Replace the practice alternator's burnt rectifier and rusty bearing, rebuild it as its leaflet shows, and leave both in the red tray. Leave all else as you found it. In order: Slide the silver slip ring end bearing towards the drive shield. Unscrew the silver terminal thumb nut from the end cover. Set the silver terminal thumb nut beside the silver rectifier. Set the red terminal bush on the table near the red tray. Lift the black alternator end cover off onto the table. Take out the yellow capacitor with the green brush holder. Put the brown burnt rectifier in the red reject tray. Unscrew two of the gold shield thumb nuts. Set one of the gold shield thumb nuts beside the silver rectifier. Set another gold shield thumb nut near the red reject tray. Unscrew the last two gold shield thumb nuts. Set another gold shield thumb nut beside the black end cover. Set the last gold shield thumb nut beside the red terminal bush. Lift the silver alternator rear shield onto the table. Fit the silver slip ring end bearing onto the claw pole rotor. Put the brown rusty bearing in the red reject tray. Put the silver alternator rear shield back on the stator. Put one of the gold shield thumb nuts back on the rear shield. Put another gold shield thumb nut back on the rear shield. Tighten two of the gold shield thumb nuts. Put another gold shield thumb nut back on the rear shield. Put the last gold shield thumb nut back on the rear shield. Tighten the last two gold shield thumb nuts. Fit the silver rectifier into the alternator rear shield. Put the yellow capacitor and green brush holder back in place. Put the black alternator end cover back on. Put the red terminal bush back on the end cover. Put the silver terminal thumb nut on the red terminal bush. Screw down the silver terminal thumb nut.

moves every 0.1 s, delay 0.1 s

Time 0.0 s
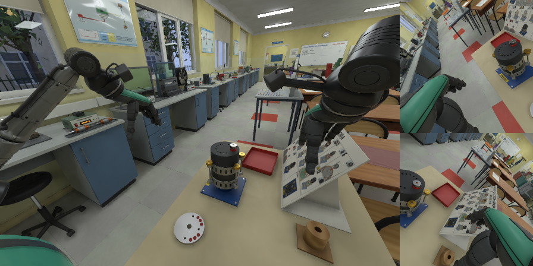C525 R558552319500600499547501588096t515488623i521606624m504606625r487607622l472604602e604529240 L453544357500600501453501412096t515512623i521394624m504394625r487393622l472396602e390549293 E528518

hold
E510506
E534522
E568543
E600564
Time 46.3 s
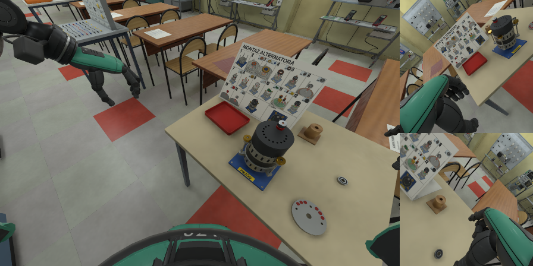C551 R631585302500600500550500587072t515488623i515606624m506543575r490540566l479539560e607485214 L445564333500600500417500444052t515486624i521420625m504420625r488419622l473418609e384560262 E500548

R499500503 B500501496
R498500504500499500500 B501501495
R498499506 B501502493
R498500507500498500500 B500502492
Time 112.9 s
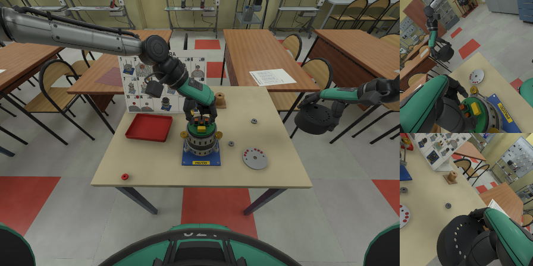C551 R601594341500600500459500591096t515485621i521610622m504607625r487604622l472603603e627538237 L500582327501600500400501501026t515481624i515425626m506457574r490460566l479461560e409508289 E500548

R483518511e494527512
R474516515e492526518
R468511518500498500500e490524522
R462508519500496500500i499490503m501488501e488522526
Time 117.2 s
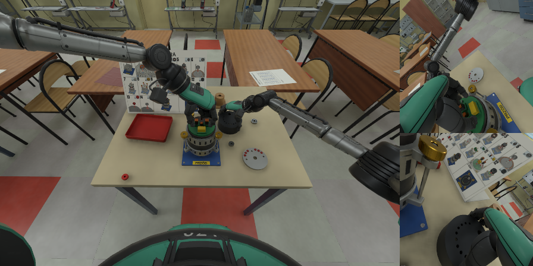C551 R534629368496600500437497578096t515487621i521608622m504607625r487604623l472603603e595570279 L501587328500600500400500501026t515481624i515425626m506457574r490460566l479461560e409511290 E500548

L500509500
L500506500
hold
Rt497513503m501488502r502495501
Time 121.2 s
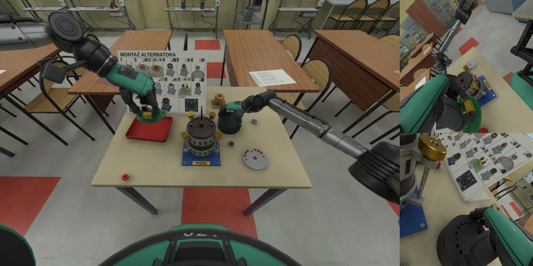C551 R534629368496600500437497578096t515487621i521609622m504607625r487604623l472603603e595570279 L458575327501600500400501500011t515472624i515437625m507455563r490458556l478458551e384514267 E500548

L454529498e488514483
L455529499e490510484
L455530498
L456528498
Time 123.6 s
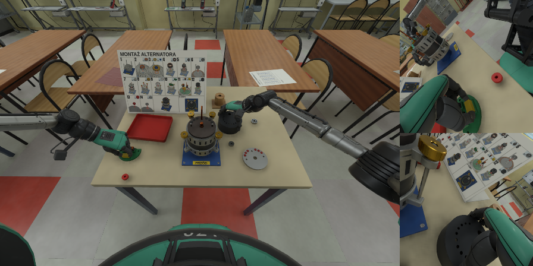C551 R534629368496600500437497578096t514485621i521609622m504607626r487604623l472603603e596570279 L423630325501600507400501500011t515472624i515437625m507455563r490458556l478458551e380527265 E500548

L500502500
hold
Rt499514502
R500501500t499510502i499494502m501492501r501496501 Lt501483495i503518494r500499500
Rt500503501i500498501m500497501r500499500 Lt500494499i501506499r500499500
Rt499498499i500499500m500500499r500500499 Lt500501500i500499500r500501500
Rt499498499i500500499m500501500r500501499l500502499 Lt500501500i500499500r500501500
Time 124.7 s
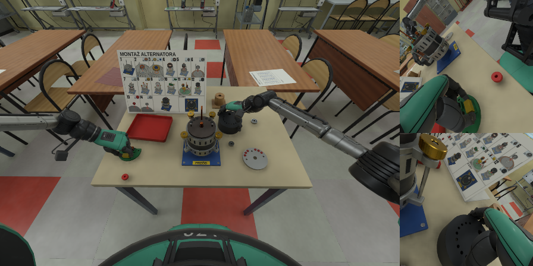C551 R534629368496600500437497578096t514482620i522613620m504610624r487608621l472606601e595570279 L423631325501600507400501500016t515475624i515434626m507455563r490458556l478458551e381527266 E500548

Rt504488493i500511492m500513490r501511493l500510492 Lt500507500m500502507l500501504
Rt502491495i500507495r500511493l500508493 Lt500503500i500495500m500502508r500501507l501502504
Rt502496497r500506495l499505495 Li500500499m500502507l501501505
Li500501500r500500504l501501504
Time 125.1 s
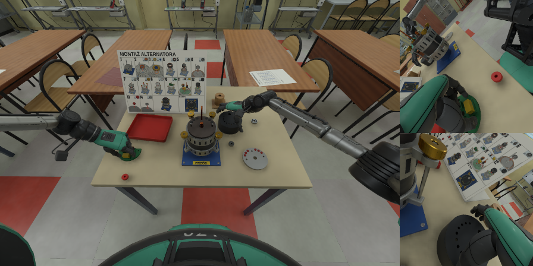C551 R534629368496600500437497578096t516470613i522623613m504624614r487622612l472617593e596570279 L423631325501600507400501500027t515482624i515424626m507457571r490460562l478461555e381527266 E500548

Li500501500r500500502l500499503
Rt498501499l500502498 Lr500500502l500500502
R500498500 L500498500
R500491500l500502498 L500490500
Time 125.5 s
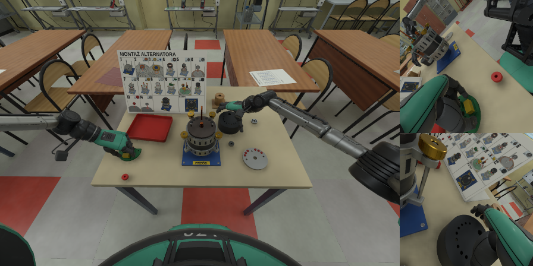C551 R534629368496600500437497578096t516469612i522623613m504624613r487624610l471619590e596570279 L423631325501600507400501500026t515482624i515425626m507457574r490460565l478461559e381527266 E500548

R500483500 L500482499
R500478499e506490502 L501477499
R500477499 L500474500
R500472500 L500469500
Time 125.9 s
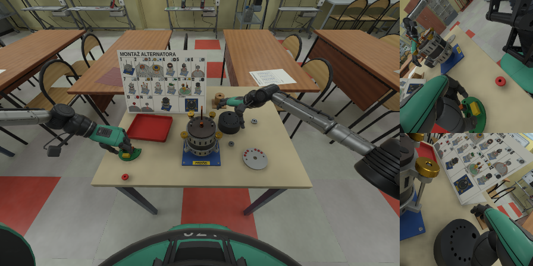C551 R534622368496600500437497578096t515470612i522623613m504624613r487624610l471620589e597567279 L423623325501600508400501500026t515482624i515425626m507457574r490460566l478461560e379524263 E500548

R500469500 L500463500e496485485
R500469500 L500458501e497483485
R500475499 L501456501e495491483
R500485500 L501462500e494499483
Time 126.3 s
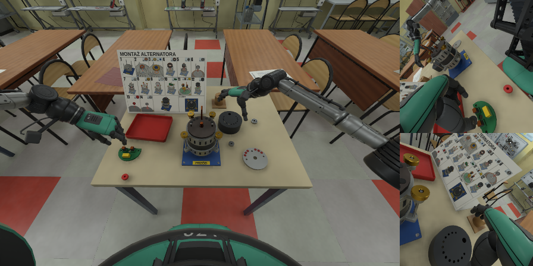C551 R534609368496600501437497578096t515470612i522623613m504624613r487624610l471620589e599563280 L423606325501600508400501500026t515482624i515425626m507457574r490460566l478461560e378518256 E500548

L499471500
L500484500
R500499500
R500499500 L500500500
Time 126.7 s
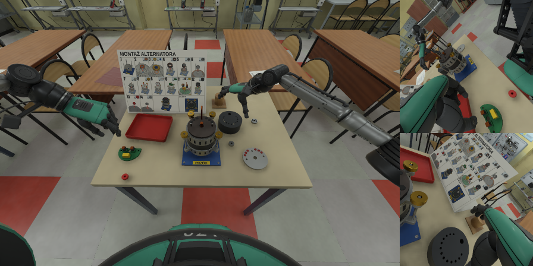C551 R534607368496600500437497578096t515470612i522623613m504624613r487624610l471620589e600562280 L423596325501600508400501500026t515482624i515425626m507457574r490460566l478461560e376518251 E500548

hold
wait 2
Ri499500501m500499501
Rt500503503i497496504m500485503r500491504l500499501
Rt501509507i496489508m500444496r500456506l501479514
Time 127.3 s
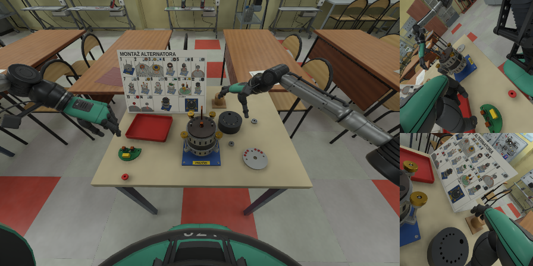C551 R534607368496600500437497578096t515470613i521624613m504624614r487624610l471620589e600562280 L423596325501600507400501500026t515482624i515425626m507457574r490460566l478461560e376518251 E500548

Rt501515509i495484509m501429476r501424483l505443513
Rt503514507i496486507m502441462r502430459l508424485
Rt500510504r500461453l506442458
hold
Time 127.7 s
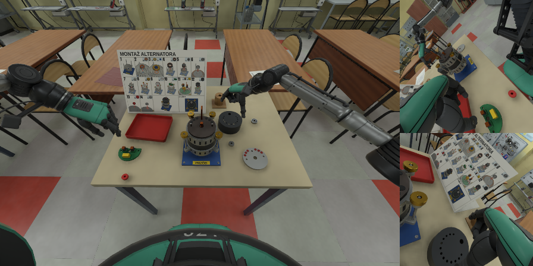C551 R534607368496600500437497578078t516485622i516608623m505548587r488544586l477550593e600562280 L423596325501600507400501500026t515482624i515425626m507457574r490460566l478461560e376518251 E500548

Rm501498493l500497479
Rm501499495r500499497l500500494
Rr500500498l501500497
hold
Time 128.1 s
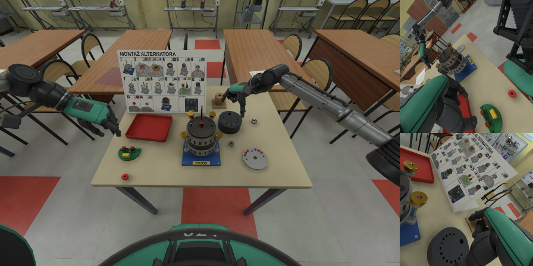C551 R534607368496600500437497578072t515488623i515606623m506544576r490540567l478539561e600562280 L423596325501600507400501500026t515482624i515425626m507457574r490460566l478461560e376518251 E500548

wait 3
L498499500
L495497499500498500500
L492496499500497500500
L490495498500496500500
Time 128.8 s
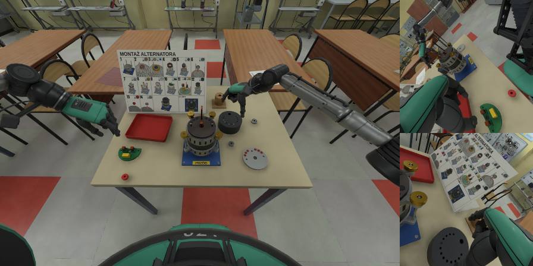C551 R534607368496600500437497578072t515488623i515606623m507544575r490540566l479539559e600562280 L422595325501600507400501499026t515482624i515425626m507457574r490460566l478461560e375518250 E500548

L487494498500495500500e496504488
L486493498500494500500e496504487
L486493498499493499500e496507487
L487493497499493499500e496510487
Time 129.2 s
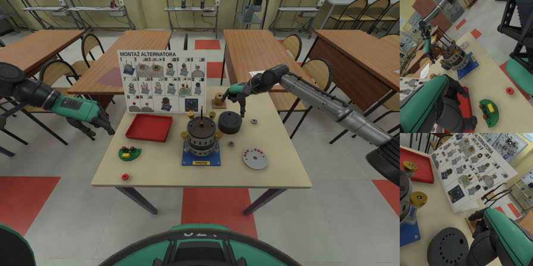C551 R534607368496600500437497578072t515488623i515606623m507544575r490540566l479539559e600562280 L416593324501600508400501491026t515482624i515425626m507457574r490460566l478461560e374521245 E500548

L489494497498493498500
R500499500 L491494497498493497500
L494496498498493497500
L499496499498494497500e498523493
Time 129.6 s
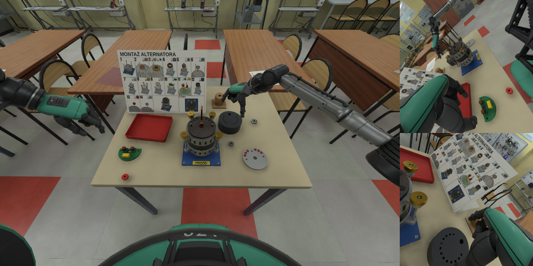C551 R534607368496600500437497578072t515488623i515606623m507544575r490540566l479539559e600562280 L411590323503600505402504481026t515482624i515425626m507457574r490460566l478461560e372527239 E500548

L504497500498496496500e499524495
Re500501500 L510497502498497496500e501525500
L515496505498498496500e502525505
L520493508498499496500e504526511
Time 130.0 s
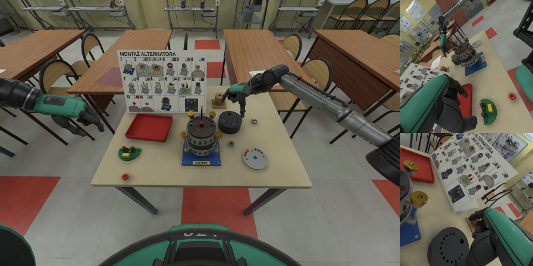C551 R534607368496600500437497578072t515488623i515606623m507544575r490540566l479539559e600562280 L413589323509600503404509473026t515482624i515425626m507457574r490460566l478461560e371537237 E500548

L523494509497500497500e506527516
L526492511498502498500e507522519
L528490512499503499500e508516523
L530488511499503500500e509513524
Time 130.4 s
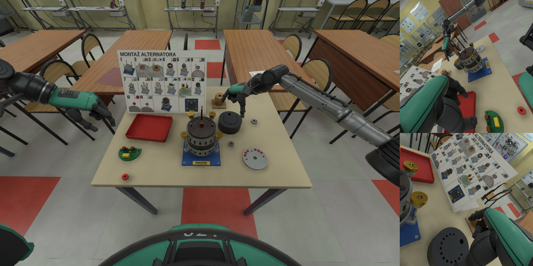C551 R534607368496600500437497578072t515488623i515606623m507544575r490540566l479539559e600562280 L423587327514599499404513473026t515482624i515425626m507457574r490460566l478461560e374548243 E500548

L530486511500504501500e510510526
L529485510500504502500e510506526
L528484509501504503500e510502526
L526484508501504504500e510499524
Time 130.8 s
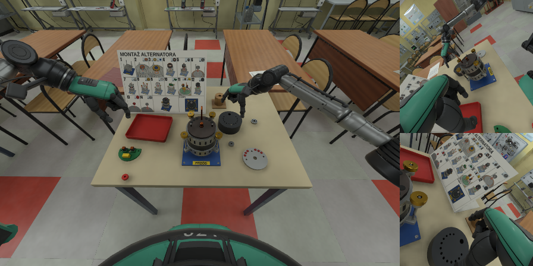C551 R534607368496600500437497578072t515488623i515606623m507544575r490540566l479539559e600562280 L436581331512599497403511479026t515482624i515425626m507457574r490460566l478461560e378553254 E500548

L524485507501504504500e510497523
L521486506501503504500e509496519
L517488505502502504500e508496516
L513489503502502504500e507495514
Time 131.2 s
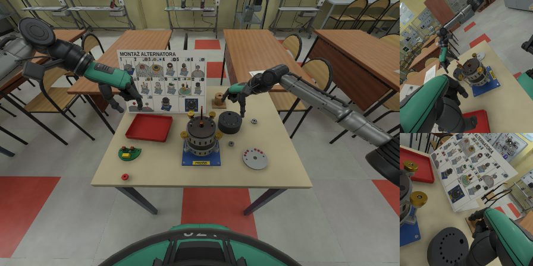C551 R534607368496600500437497578072t515488623i515606623m507544575r490540566l479539559e600562280 L446575335505600498401505484026t515482624i515425626m507457574r490460566l478461560e382552264 E500548

L510492502501502503500e505496510
L507494502501501502500e504496508
L504496501
hold
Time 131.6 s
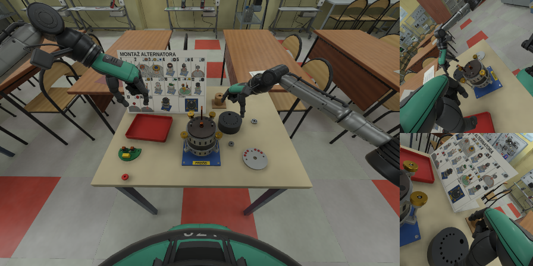C551 R534607368496600500437497578072t515488623i515606623m507544575r490540566l479539559e600562280 L450571336500600500401500487026t515482624i515425626m507457574r490460566l478461560e385550269 E500548

hold
hold
hold
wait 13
R498491494500495499500t500504501i500496501 Lt500501500i500499500
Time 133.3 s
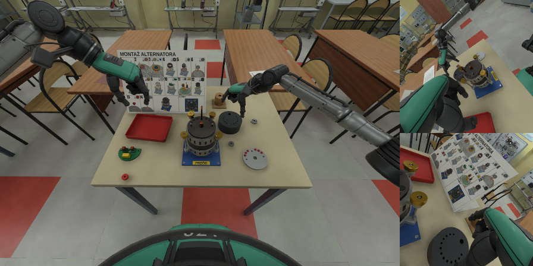C551 R534607368496600500437497578072t515488623i515606623m507544575r490540566l479539559e600562280 L451571336500600500401500487026t515482624i515425626m507457574r490460566l478461560e385550269 E500548

R495481488501490498500t500510503i500489503m500500499 Lt500506500i500494500
R492472484501486497500t500523504i500476504m500500497r500500498l500501498 Lt500512500i500488500
R491469480501483496500t500507502i500492502m500500499r499500500l500501500 Lt501516500i500484500
R491466479501482496500t500519501i501482501m500500498r500500498l500500499 Lt501517500i500484500
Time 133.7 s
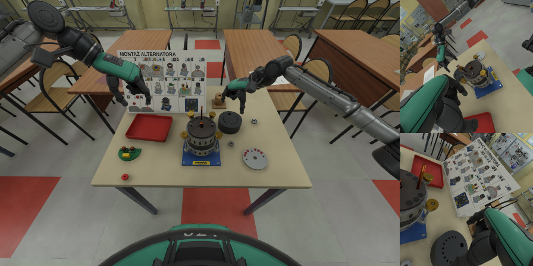C551 R531598362499600501425498566049t515502626i515589627m507544573r490540565l479539558e601560280 L451571336500600500401500487038t515489625i515416626m507457574r490460566l478461560e385550269 E500548

R491466479501482496500t501530498i502471497m500500497r500500497l500500498 Lt500511500
R491468478501482496500t502539495i503463494e502485504
R490470477501482495500t500487498i500516499m500500502r500500502l500500502 L502500501
R489474475501482495500t499478499i498524500m500499503r500500502l500500502 L514501506498499502500
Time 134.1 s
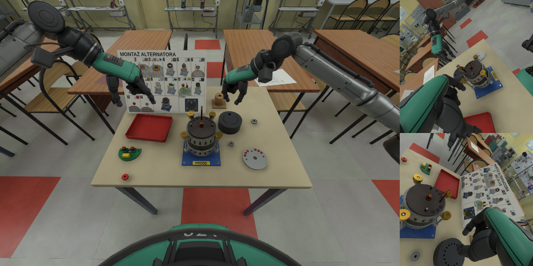C551 R528585353505600505410502544002t516534624i517558624m507544570r490540562l478540557e602554281 L451571336500600500401500487058t515503625i515403626m507457574r490460566l478461560e385550269 E500548

R488480472501482496500t499470500i498530501m499500504r500500502 L528502512495497503500
R488486470501482496500t499482499i499516499r500500501l501500501 L541502518493495504500
R487491468501482496500 L548503521492495505500
R485495465501481496500r500500501 L551503522492494505500
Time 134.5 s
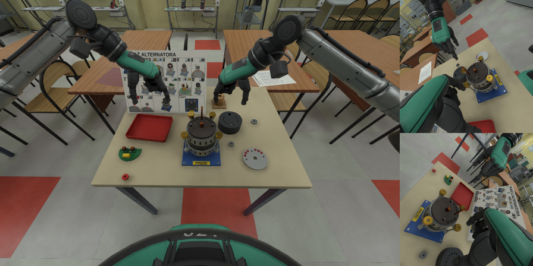C551 R523577341510599509402508518053t515500625i515594626m506544574r490540565l479539559e603551282 L464572342496600491402494482058t515503625i515403626m507457574r490460566l478461560e393551279 E500548

R484498463501481496500 L551504522492494505500
R484500462501482496500 L548508520492494504500
R485500463501483496500 L543514515493495504500
R486500468501485496500 L526523506e521502509
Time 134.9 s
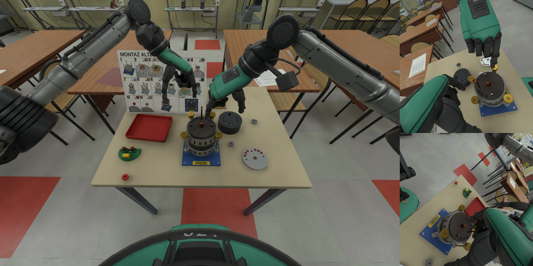C551 R516576325512598515401514491059t514497625i515597626m506544575r490540566l479539560e602551283 L485575350490597477404485475058t515503625i515403626m507457574r490460566l478461560e414549294 E500548

R489500475500488497500e497498504 L510527497500499501500
R493500485500493498500 L500519495
hold
hold
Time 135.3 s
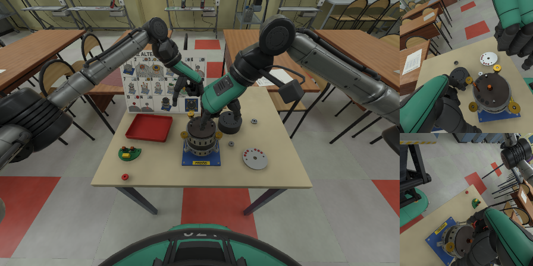C551 R513576316514597518404518477059t514497625i515597626m506544575r490540566l479539560e601550284 L489583350489596475405482474058t515503625i515403626m507457574r490460566l478461560e419551296 E500548

hold
hold
hold
R499512503 L499510497
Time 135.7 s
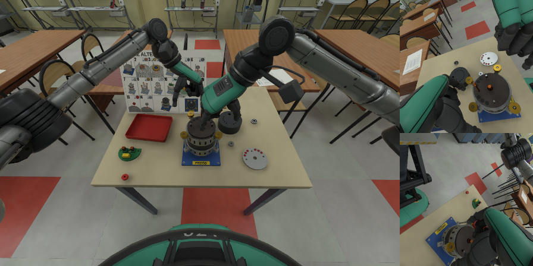C551 R513576316514597518404518477059t514497625i515597626m506544575r490540566l479539560e600551284 L489583350489596476405482474058t515503625i515403626m507457574r490460566l478461560e418551296 E500548

R499525506 L498519494500499499500
R499531508 L499518495
R500530509500500501500 L500512498
R500524506 L500509499
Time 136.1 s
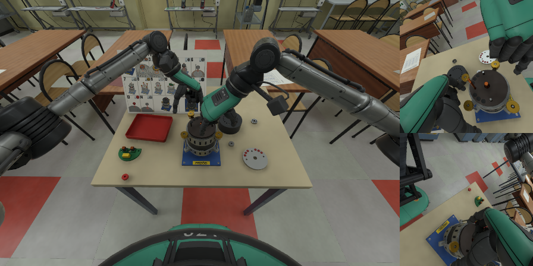C551 R512586319514597517404518477059t514497625i515597626m506544575r490540566l479539560e600554283 L489590348490596476405483473058t515503625i515403626m507457574r490460566l478461560e417554294 E500548

R501517503 L500507499
R500511501 L500506499
R499508500 L500506500
R499508500 L500504500
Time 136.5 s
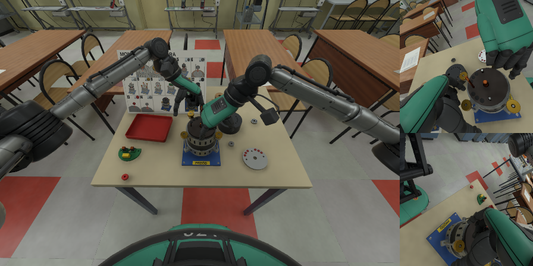C551 R512593320513598517404517477059t514497625i515597626m506544575r490540566l479539560e600557282 L489593348490596476405483473058t515503625i515403626m507457574r490460566l478461560e417556294 E500548

R500507500
R501504500
hold
hold
